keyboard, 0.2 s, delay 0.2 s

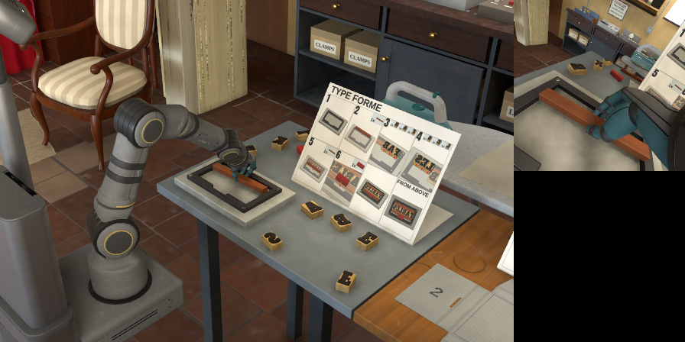R -50 999 1553, -22 95 23, 72 0 69, 15, tips 12 25 104, 17 52 105, 3 53 105. Base. Camera 1044, 0 53 84, 100 0 0

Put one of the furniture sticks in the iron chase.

> x15
